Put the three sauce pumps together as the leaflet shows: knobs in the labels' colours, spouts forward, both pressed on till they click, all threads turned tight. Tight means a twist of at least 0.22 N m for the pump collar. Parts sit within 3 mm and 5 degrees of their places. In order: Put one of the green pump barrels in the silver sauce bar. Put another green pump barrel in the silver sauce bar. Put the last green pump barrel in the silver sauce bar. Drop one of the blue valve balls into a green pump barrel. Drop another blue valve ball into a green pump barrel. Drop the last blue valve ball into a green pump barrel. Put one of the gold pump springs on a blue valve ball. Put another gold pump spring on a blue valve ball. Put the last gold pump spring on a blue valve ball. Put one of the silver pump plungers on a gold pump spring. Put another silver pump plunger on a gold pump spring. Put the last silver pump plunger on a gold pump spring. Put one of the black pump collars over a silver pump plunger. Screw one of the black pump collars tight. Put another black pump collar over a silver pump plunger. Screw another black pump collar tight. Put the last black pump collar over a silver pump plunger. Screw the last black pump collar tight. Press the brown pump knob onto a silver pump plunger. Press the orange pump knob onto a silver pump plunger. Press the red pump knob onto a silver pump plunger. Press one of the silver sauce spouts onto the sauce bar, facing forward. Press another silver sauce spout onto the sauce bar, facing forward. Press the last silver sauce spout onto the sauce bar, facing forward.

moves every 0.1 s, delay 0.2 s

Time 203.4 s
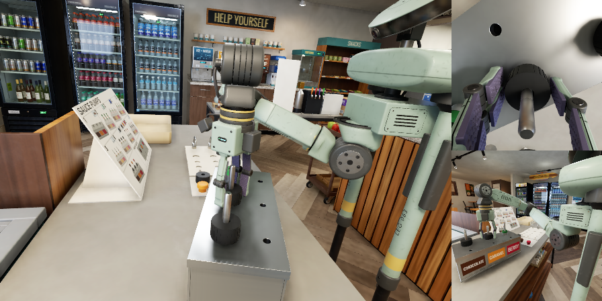C519 R510560364500600500460500408056e517527450

hold
R501500500500500500460
R500500500500501500460
R500500500500500500460
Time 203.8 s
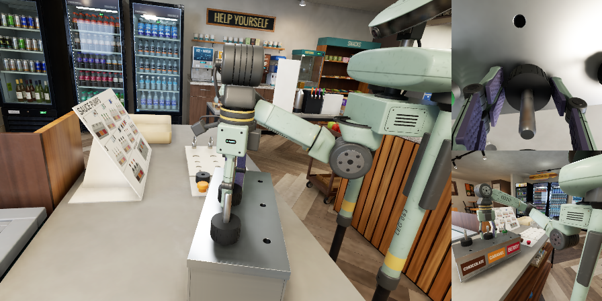C519 R510560364500600500480500402056e517527450

R500500500500500500460
R500500501500500500460
R500500501500500500490
R500500501500500500490
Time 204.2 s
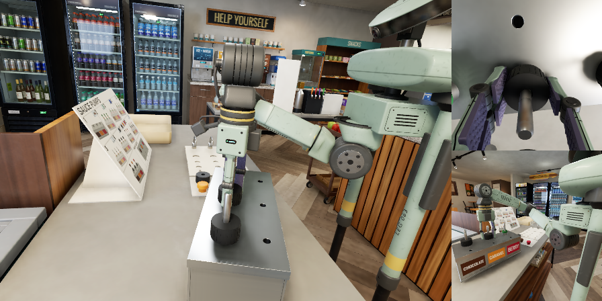C519 R510560364500600500479500402046e517527450

R500500502500500500490
R500500502500504500500
R500500502500522500500
R500500501500542500500e508483505
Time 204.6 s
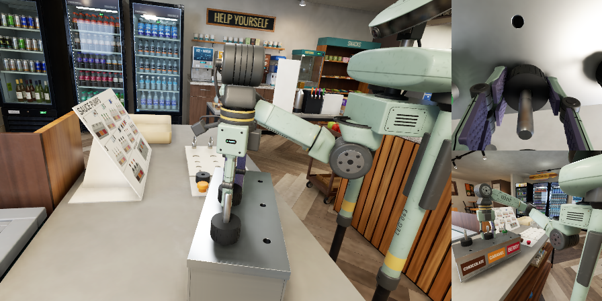C519 R510560364500600500479500402046e517527450

R500500501500554500500
R500500501500555500500e513476506
R500500501500555500500
R500500501500555500500e505491503
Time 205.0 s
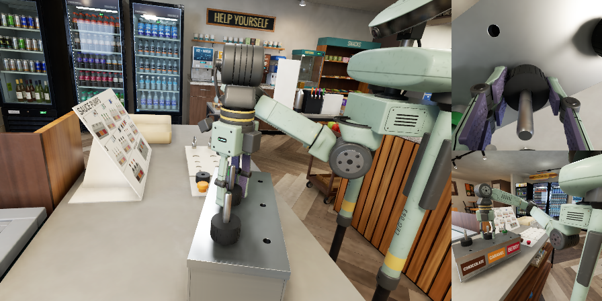C519 R510560364500600500428500431046e520520452

R500500501500556500500e499502501
R500500501500555500500e500501501
R500500501500555500500e499503500
R500500501500554500500
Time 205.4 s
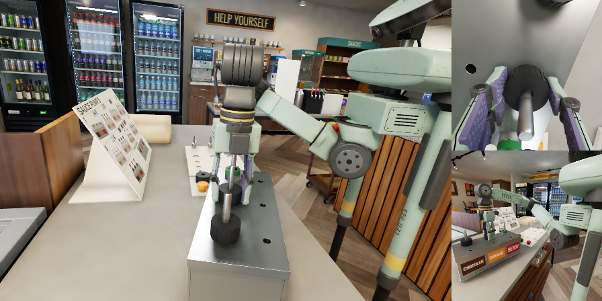C519 R510560364500600500400500503046e522517452

R500500501500554500500e500500501
R500500501500555500500e500500501
R500500501500555500500e499501500
R500500501500555500500e499502500
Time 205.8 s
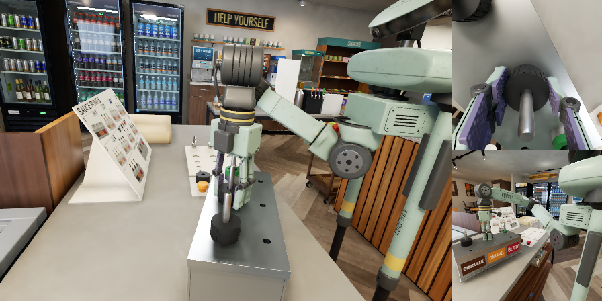C519 R510560364500600500432500573046e522517452

R499500501500554500500e500501501
R499500501500554500500e501499500
R499500501500555500500e502497501
R499500501500552500500e499503500
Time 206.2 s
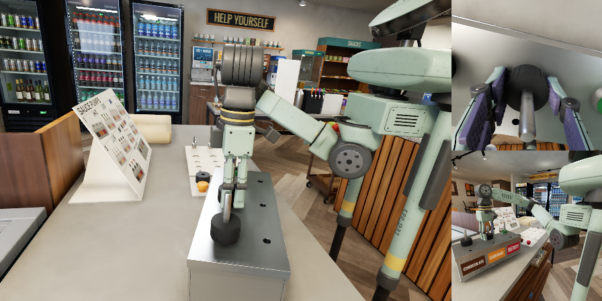C519 R510561364500600500505500600046e522517452

R499500501500541500500e498503500
R499500501500528500500
R499500501500521500500
R499500501500518500500
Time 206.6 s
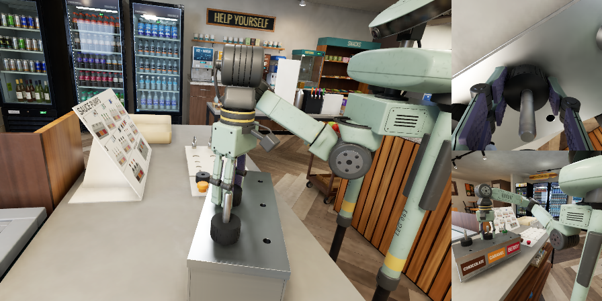C519 R510561364500600500565500576046e522517452

R499500501500512500500
hold
R499500501500504500500
hold
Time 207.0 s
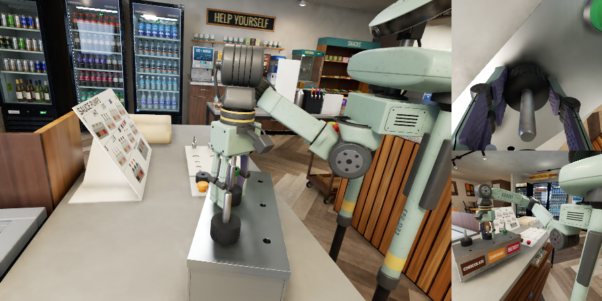C519 R510561364500600500577500563046e522516452

hold
R499500502500503500510
hold
hold
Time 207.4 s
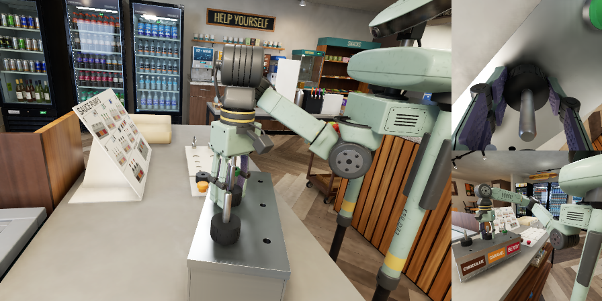C519 R510561364500600500578500563046e522516452

hold
R500500499
hold
hold
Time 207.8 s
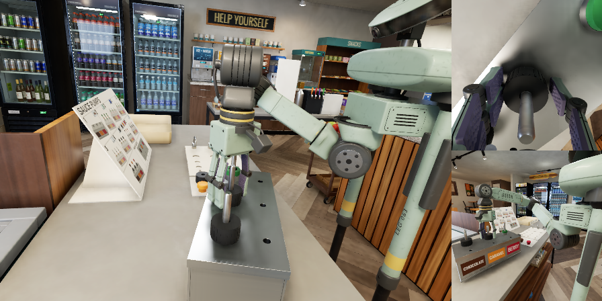C519 R510561365500600500579500561056e523516452

hold
R500486500
R500472501
R499458504
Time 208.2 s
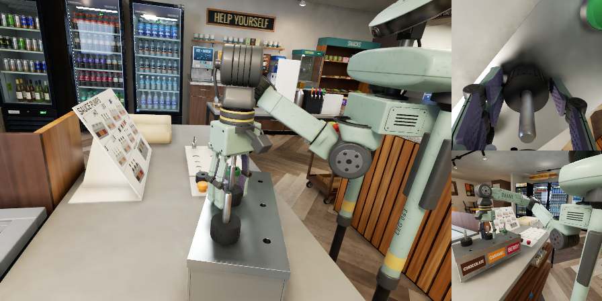C519 R510559364500600500579500561056e523515452

R498454509
R496461516e512485506
R494475525
R490488537500501500500
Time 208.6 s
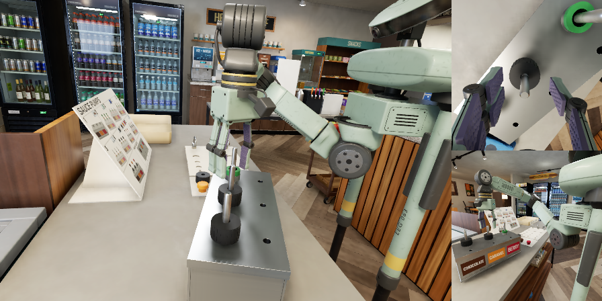C519 R509541368500600500579500561056e527509452

R486496547500502500500
R485502552501502500500
R486506552501502500500
R487516548e514517536
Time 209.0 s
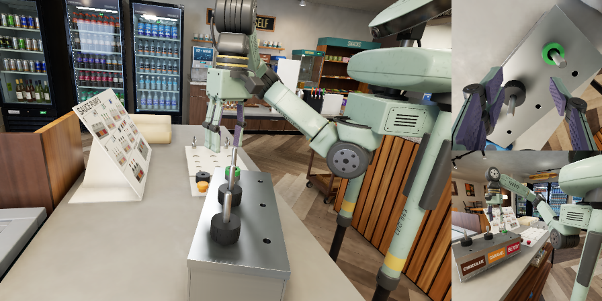C519 R504539387500600500581500559056e532512466

R487526546500502500500e515521536
R488533543e514524534
R488534542501502500500e519518533
R489534541e524510530
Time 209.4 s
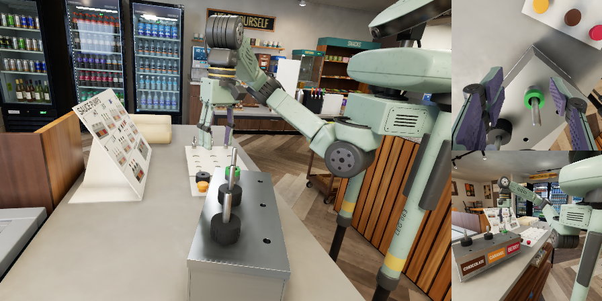C519 R499548406500600499582501557056e538521481

R489534541500501500500e523515528
R489534542500501500500e522518526
R488534542500502500500e525510523
R488533542e524506519
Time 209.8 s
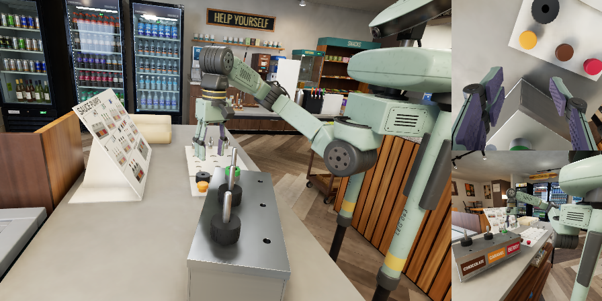C519 R495563424500600500583500556056e548527493

R489531539501501500500
R491526533
R494519523500501501500
R497509512
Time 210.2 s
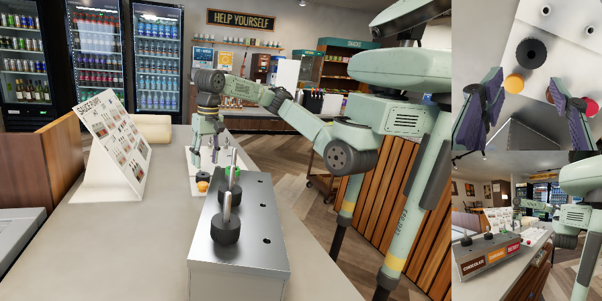C519 R490577441500600500584500554056e556532500

hold
R500500500
hold
R500502500
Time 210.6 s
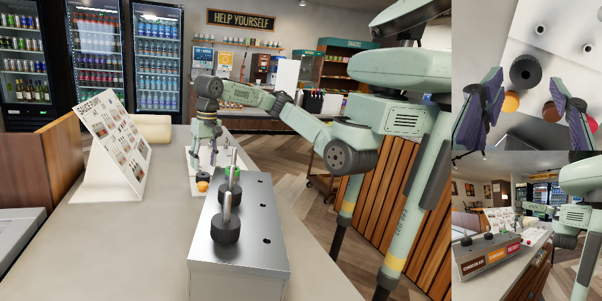C519 R490578443499600500584501554056e558534501

R499510499
R499519499
R499525499
R500525500e500509502
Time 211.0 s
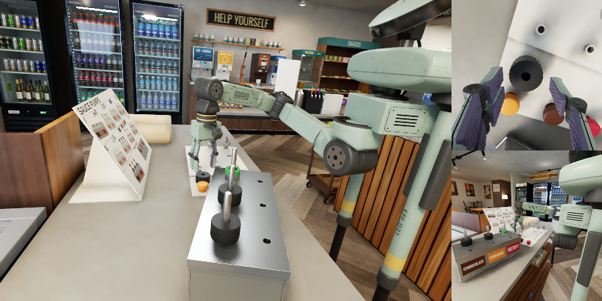C519 R490582443499600500584501554056e557537502

R500520500
R500511500
R500504500500500500500
hold
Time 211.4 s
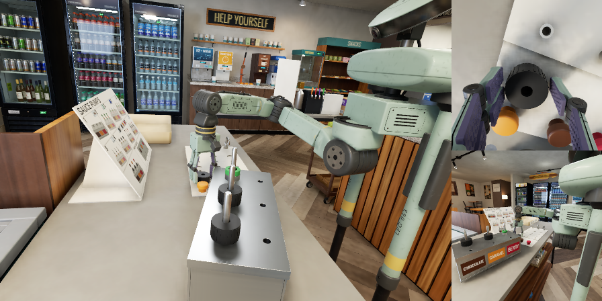C519 R490590443499600500584500554056e557540502

R500500500
R500500500500500500460
R500500500500500500460
R500500500500500500460
R500500500500500500460
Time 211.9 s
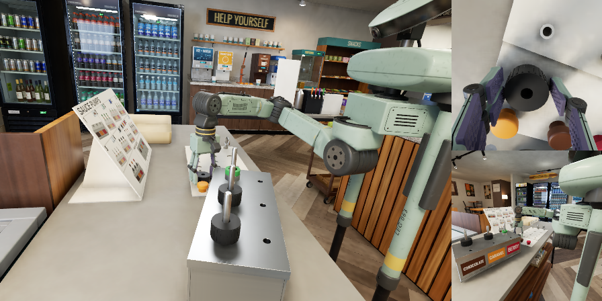C519 R490591443500600500584500554051e557540502

R500500499500500500490
R500500500500500500490
R500500500500500500490
hold
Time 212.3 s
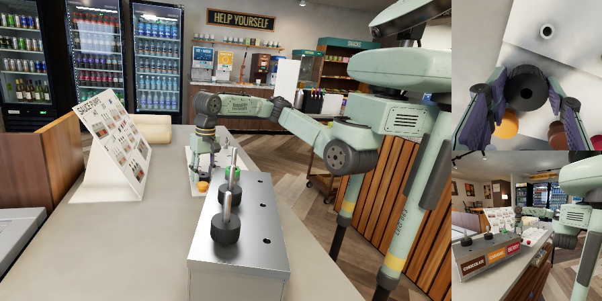C519 R490591443500600500584500554046e557540502

R500499500
R500494500
R500488500
R500484500
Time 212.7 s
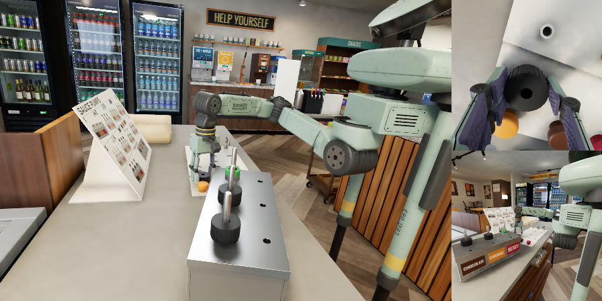C519 R490590443500600500584500554046e557540502

R500485500
R500491500
hold
hold
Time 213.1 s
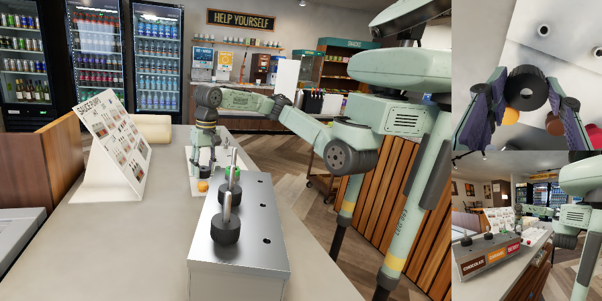C519 R490584443500600500584500554046e557537502

hold
R502488494500499500500
R504476487500497500500
R506470480500491500500e492483490
R507470475500485500500e489483488
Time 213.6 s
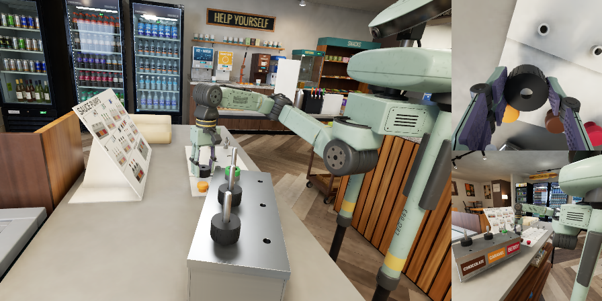C519 R490581441499600500584501554046e556535501

R508472475500482500500
R508473476500481499500
R507475477500481499500
R506475477500482500500
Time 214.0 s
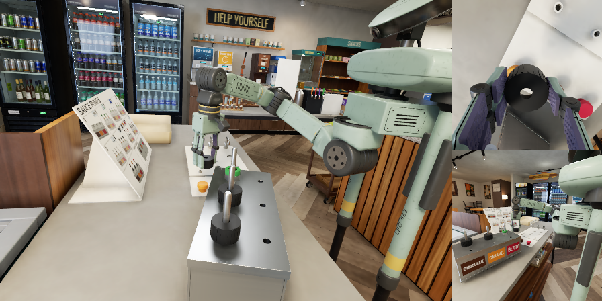C519 R493569431499600500570500571046e551529496

R507475477500482500500
R507476478500482500500
R507475477500481500500e488488484
R507475477500481500500e489487484
